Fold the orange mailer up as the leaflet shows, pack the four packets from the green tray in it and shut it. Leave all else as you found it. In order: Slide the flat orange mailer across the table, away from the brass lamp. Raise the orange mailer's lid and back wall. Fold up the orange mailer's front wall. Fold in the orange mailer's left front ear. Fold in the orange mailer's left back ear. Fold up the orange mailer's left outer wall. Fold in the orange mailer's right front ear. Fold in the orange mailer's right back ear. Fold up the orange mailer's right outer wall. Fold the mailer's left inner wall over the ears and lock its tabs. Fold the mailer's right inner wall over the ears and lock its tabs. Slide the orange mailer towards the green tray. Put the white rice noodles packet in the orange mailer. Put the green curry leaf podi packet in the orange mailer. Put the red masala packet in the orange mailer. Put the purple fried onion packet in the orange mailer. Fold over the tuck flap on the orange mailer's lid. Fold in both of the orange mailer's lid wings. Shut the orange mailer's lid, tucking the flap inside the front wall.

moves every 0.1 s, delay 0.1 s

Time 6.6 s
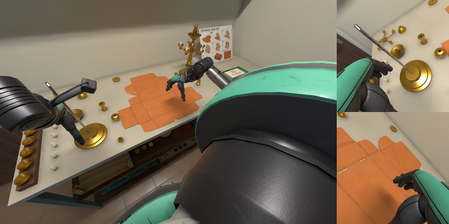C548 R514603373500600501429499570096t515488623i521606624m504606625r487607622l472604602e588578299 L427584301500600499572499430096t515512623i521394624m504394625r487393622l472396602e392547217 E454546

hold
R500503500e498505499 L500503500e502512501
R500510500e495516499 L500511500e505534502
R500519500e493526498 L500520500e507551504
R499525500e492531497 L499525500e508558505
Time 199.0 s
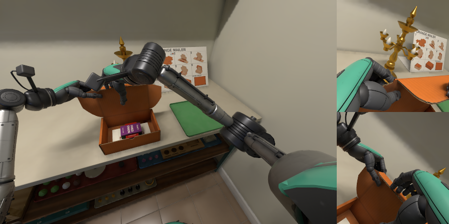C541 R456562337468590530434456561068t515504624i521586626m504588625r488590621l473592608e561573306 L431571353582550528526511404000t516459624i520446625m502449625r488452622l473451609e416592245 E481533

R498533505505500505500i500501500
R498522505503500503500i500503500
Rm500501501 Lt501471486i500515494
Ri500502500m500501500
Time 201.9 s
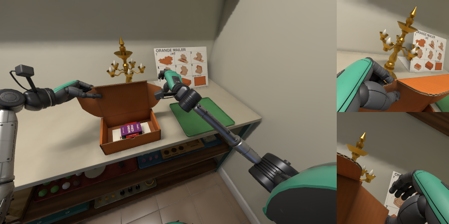C541 R493566375457562566495426567042t510519624i521577625m504576625r488577621l472579609e580590284 L430571353582550528526511404000t515459624i520446625m502450625r487452622l473451609e416592245 E481533

R484500478497499499500t507497501
R481501483494496496500t508497501
R481501489491493493500t507498501
R483500494490491491500t506499501
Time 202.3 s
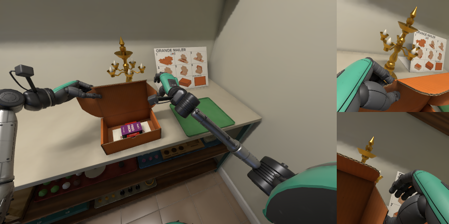C541 R488567368457567560489430570045t514517624i521577625m504576625r488577621l472579609e578589287 L430571353582550528526511404000t515459624i520446625m502450625r487453621l473451609e416592245 E481533

R485501496490489490500
R487500497491488489500
R489500498492487489500t503500500
R487501497493486489500t501500500i501499501
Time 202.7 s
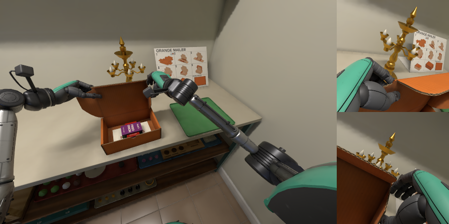C541 R482567366461581544467443576045t518517625i519577625m504576625r488577621l472579609e578581295 L430571353582550528526511404000t515459624i520446625m502450625r487453621l473451609e416592245 E481533

R486502496493487490500t500500499i502498501
R493504498496493495500t497501499i504497501
R502505500499499501500i506496501e507498498 Lt505470485i500515493m503507497r501503499
R508506503501503504500t497500500i506495500
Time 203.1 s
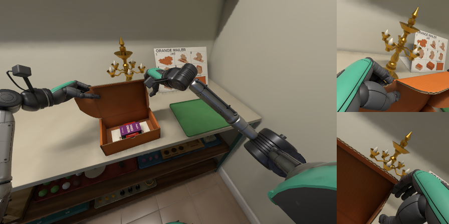C541 R482567366464587535455451575045t517517624i518580626m504576625r488577621l472579609e579577299 L429571352582550528526511404000t515459624i520446625m502450625r488454621l473451609e416592245 E481533

R511505505502504504500i505494500
R508503504t499500500i503495499 Lt502470485m501509495
hold
R500500501500500500500i499501500
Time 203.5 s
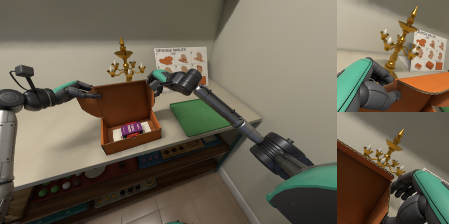C541 R485568368463585538460448576042t514517624i523573625m504576625r488577621l472579609e581578296 L430571353582550528526511404000t517459624i520446625m505449625r488453622l473451609e416592245 E481533

Rt501500500i498503500
hold
hold
R500500502501501501500 L501501500t500485494i500508497m500505498r500502499
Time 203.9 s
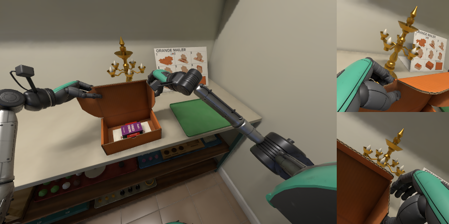C541 R485568368463585538460448576044t514517624i521576625m504576625r488577621l472579609e581578296 L430571353582550528526511404000t517459624i520446625m504449625r488453622l473451609e416592245 E481533

R499501504502502503500 L502499500t500499500i500501500m500501500r500501500
R498501504503503504500t502501500 Lt500501500i500499500m500499500r500499500l500499500
R499500504503503503500 L501499500t500501500i500498500m500498500r500498500l500498500
R499500504503503503500 Lt500501499i500498499m500497499r500497500l500497500
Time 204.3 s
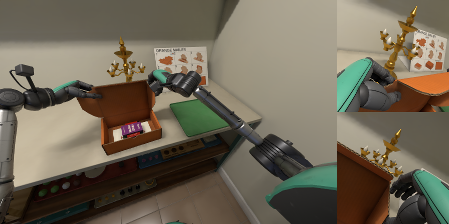C541 R484568369460582542464445575044t514517624i521576625m504576625r488577621l472579609e580580295 L430571352582550527526510404000t516462625i520444625m504448626r488452622l473451609e416592245 E481533

R499500505503502503500 L498499499t500502500i500497500m500497500r500497500l500496500
R498501505503502503500 L485495491501497503500t500508500i500492500m500490500r500488500l500490500
R498501504503503503500 L471490482503494507500t499513500i500487500m500489499r500482501l500484500
R498501503503503503500 L464487478503493508500t499517500i500483500m500486499r500480501l500482500
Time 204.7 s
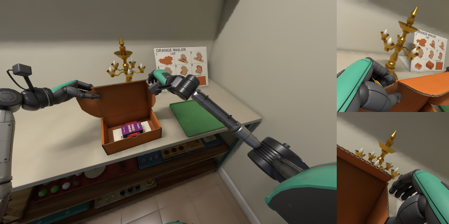C541 R484568372458578547470439574043t515518624i521576625m504576625r488577621l472579609e579582293 L424569349578553532529513405016t516468625i521436625m504439625r487441622l473440609e413592242 E481533

R499500503503502503500 L464487478503494508500t499514500m500487500r501488499l500486501
R499500504503502503500 L465488478503494508500m500489501r500492499l500489500
R499501505502503503500t501500501 L466488480503493509500r500494499l500492500
R498501505502503504500 L473492485504492511500l500495499
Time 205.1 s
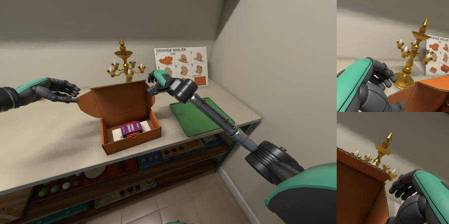C541 R483568374457574551475436572043t515518624i521576625m504576625r488577621l472579609e577585292 L410564341569560541536521409042t515482625i521424625m504426625r488427622l473425610e407592234 E481533

R498500504503502503500 L482497491506491513500
R499500504503502503500 L491502498506491514500m500499500
R499500505503503503500 L496504502506491514500
R499501505503503503500t500500499 L499506504507490514500
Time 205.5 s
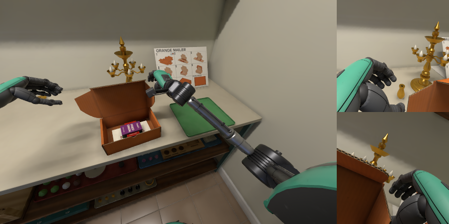C541 R483568376455570556481431570043t516518625i521576625m504576625r488577621l472579609e575588290 L402564339548568556542538418044t515483625i521424625m504424625r488424622l473421609e406594229 E481533

R498501504503502503500 L499506504507490514500
R498501504503502503500 L499505504507491514500
R498501504503503503500 L500505505507491514500
R498501505503503503500t499500500 L501505507506489513500
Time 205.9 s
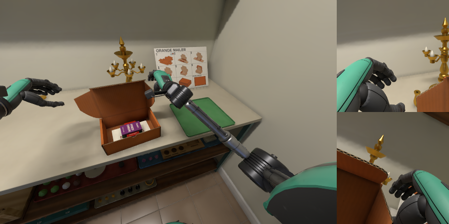C541 R482568378454566560486428568043t516518624i521576625m504576625r488577621l472579609e572590289 L401566341527569567543553427044t515483625i521424625m504424625r488424622l473421609e411598225 E481533

R499501504503503503500 L502504510506488513500
R497500501 L505503512506488513500
R494499499 L506503514505488512500
R493499498 L511503516504489510500e526507512
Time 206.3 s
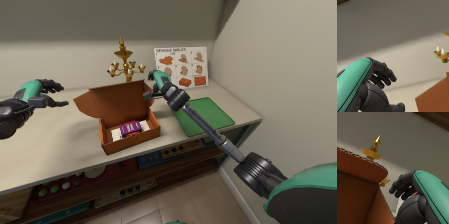C541 R481568379453562563490426566043t514518624i521576625m504576625r488577621l472579609e569593287 L402568346501566575543568440044t515483625i521424625m504424625r488424622l473421609e422603227 E481533

R493499497 L516503516503492508500e519504510
R494499496t501500500 L517501504502495505500e507503500
R494499497 L517499490e498502489
R496500498t501499500 L517500484e495503485
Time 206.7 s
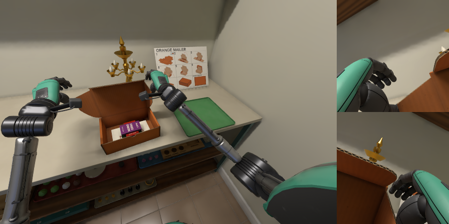C541 R478568378454562563490426566043t514518624i521576625m504576625r488577621l472579609e567593287 L407568349487562577541574447043t513481624i521424625m504424625r488424622l473421609e425604227 E481533

L518500485t503502500e499503487
L522500488e501503492
Rt504499501 L525500492498501499500t505503500
R499500499500500501500t507499501 L526500499494504498500t507502500
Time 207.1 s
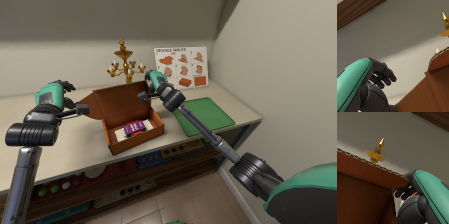C541 R478568378454562563490426566042t509519624i521576625m504576625r488577621l472579609e567593287 L415568343487562577541574447043t510482624i521424625m504424625r488424622l473421609e425605224 E481533

Rt510498501 L524500504489506498500t509502501
Rt512497501 L520501507486509499500t510501501
Rt511497501 L515501508485511500500t507499501
L512500507486513502500
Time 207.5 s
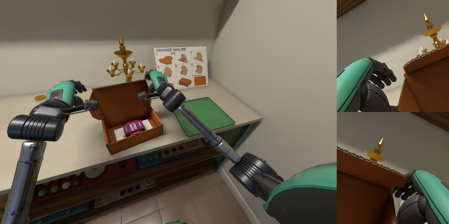C541 R478568378453562563490425566043t515518625i521576625m504576625r488577621l472579609e567593287 L424568344496574567535564431046t517485624i521424625m504424625r488424622l473421609e421601231 E481533

L511499506487514503500
Rt505498500 L511500506487514504500t504498500
L509500505487513504500
Rt504499500 L497501499491510504500t503497499
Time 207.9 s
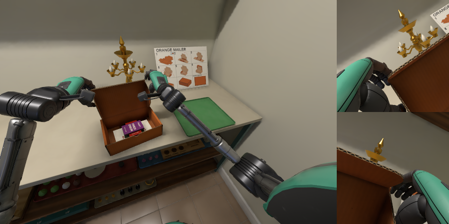C541 R478568378453562563490425566044t517517625i521576625m504576625r488577621l472579609e567593287 L430569347503588548514547413046t516484625i521424625m504424625r488424622l473421609e414593240 E481533

R500499499499500500500t503499500 L487502493495507505500
R508499501498498498500 L488501493
R516499502497496496500t501500499e526484508 L495500497t501498500
R514499499496493492500t499500499
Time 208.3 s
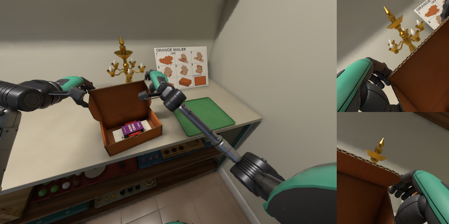C541 R480568378453564561487427567045t519516625i521576625m504576625r488577621l472579609e572590289 L426570344502590544506544410044t518482624i521424625m504424625r488424622l473421609e410591239 E481533

R507499493494490489500 L501499500500500500500t500499500
R502499490493489488500t498500500 Lt499499500
R500499489492489488500t497500500 Lt499500500
R499499489492489488500t497501500
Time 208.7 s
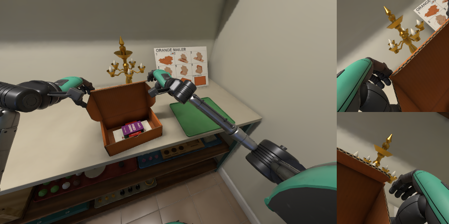C541 R483568375456576549467436569044t517517624i521576625m504576625r488577621l472579609e581579295 L426570344502590544506544410043t517482624i521424625m504424625r488424622l473421609e409592239 E481533

R500499489493488488500 Lt499500500
R500499489493488488500t499501501
R500498490493490489500 Lt499501501
R499498493495493493500
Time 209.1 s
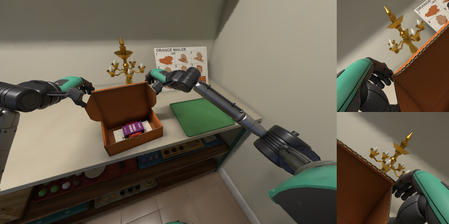C541 R482569370464587533444452568044t514517624i521576625m504576625r488577621l472579609e583570300 L426570344502590544506544410043t515482624i521424625m504424625r488424622l473421609e409592239 E481533

hold
Rt501500500
hold
Lt500500499
Rt502500500e493511498
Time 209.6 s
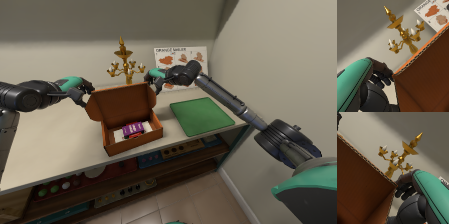C541 R482569368467590529440456567043t514518625i521576625m504576625r488577621l472579609e583569301 L426570344502590544506544410044t515483625i521424625m504424625r488424622l473421609e409592239 E481533

Re485522495
R499500499t502500499e480526493
Re477525492
Re475525491
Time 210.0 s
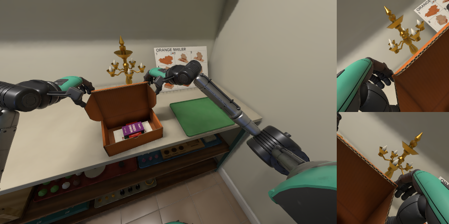C541 R482568368466590529440456567043t515518624i521576625m504576625r488577621l472579609e575579298 L426570344502590544506544410044t515483624i521424625m504424625r488424622l473421609e409591239 E481533

Re480518493
hold
R500499500
Rt501500501
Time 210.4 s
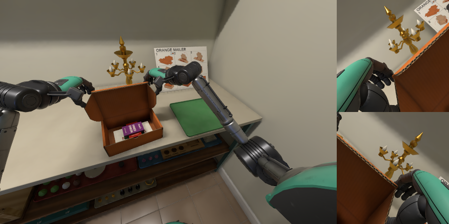C541 R482569368467590529440456567044t515517624i521576625m504576625r488577621l472579609e570583296 L426570344502590544506544410044t515483624i521424625m504424625r488424622l473421609e410591239 E481533

hold
hold
R493501496502499499500 L508501499500498501500t501500501
R484504491503496497500 L519504499500496503500
R487507485504492499500 L523506495502499504500
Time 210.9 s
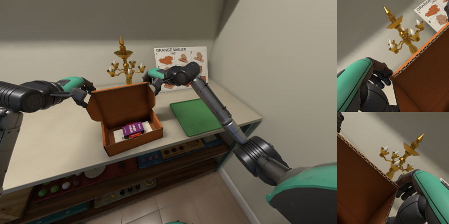C541 R479569367468590530437456564044t514517625i521576625m504576625r488577621l472579609e569583297 L429571344499590544508544411044t514483625i521424625m504424625r488424622l473421609e411592239 E481533

R496509482505489503500 L519509489505505503500
R505512478506489506500 L516512482507509501500t503500500
R511514474505489507500 L516515476508510500500
R514517471504489508500t503501500 L515517472509511500500t504500500
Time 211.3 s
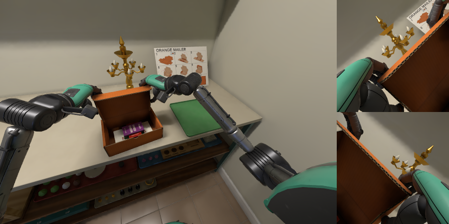C541 R480574358457585531431447549044t514517625i521576625m504576625r488577621l472579609e578587289 L437575337502585552497552415044t513482625i521424625m504424625r488424622l473421609e411597228 E481533

R514519472504489508500 L514519471509511500500t505500500
R513521475503489506500 L512521473507512499500
R512522479501488504500e526495479 L510521476505513498500
R512517488500489502500t503501500e518494488 L503516483502511499500t504500500
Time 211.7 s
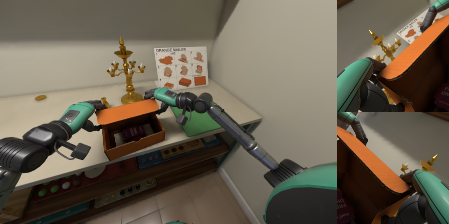C541 R485582347445579527429439535045t514517625i521578625m504576625r488577621l472579609e591587278 L442583326513579560483561423044t515483625i521424625m504424625r488424622l473421609e407598208 E481533

R511509498500493500500i500497501e512493497 L495509490500507500500
R508504503499496500500t503501499 L493504496500504500500
Ri500495500 Lt501500500
Ri500494499 Lt498500500
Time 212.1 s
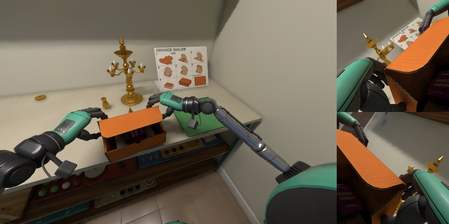C541 R489584346443579523427438529045t516517624i521579626m504576625r488577621l472579609e595585277 L440585323517579559478562425044t518482625i521423625m504424625r488424622l473421609e402594203 E481533

Rt501501500 Lt497500500
Rt500501500i500494499
Ri500494499
R502495500500501499500i500493499
R508480498499502498500t499502501
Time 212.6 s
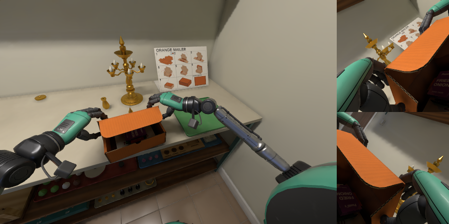C541 R489584346443579523427439530045t516517624i521578626m504576625r488577621l472579609e595585277 L440585323517579559478562424044t515483624i521423625m504424625r488424622l473421609e402594203 E481533

R513466492498504496500i500498500m500499500r500497500l500498500
R511462480496507492500t499500500i500502500m500500499r500499500l500500499
R506465470495509488500i500504501m500500499 Li501502500
R498471466495509488500i500502500m500501500r500501500l500501500
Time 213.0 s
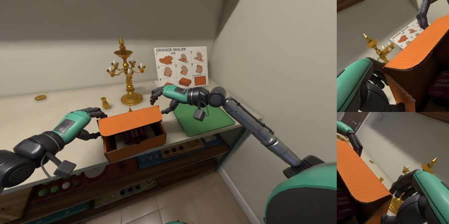C541 R493571340452585523424447538042t515518624i521574625m504576625r488576621l472578609e600577281 L440585323517579559478562425045t515483624i520423625m504424625r488424622l473421609e401594203 E481533

R488480467495508491500m500500501
R475494473
R467508481500501501500 Li500503500
R472518495502501504500
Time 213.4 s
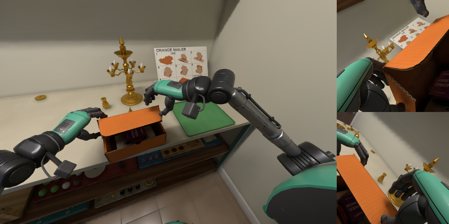C541 R486565328463590523424457548043t515518624i521576625m504576626r488576621l472578609e592578288 L440585323517579559478562424044t515483625i521423625m504424625r488424622l473421609e402594203 E481533

R481522506503502505500
R487524513504502505500 Li500503500
R491523514504502505500
R495515509t500501501
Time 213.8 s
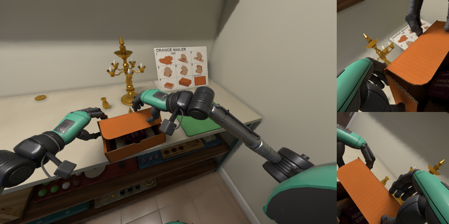C541 R478574331458586528428449548044t515517624i521577625m504576626r488576621l472578609e588585284 L440585323517579559478562424043t515483625i521425625m504424625r488424622l473421609e401594203 E481533

Li500499500
L500499500i500498500
hold
R500501501499499499500t500497500i500503501m500504500r500504500l500504500
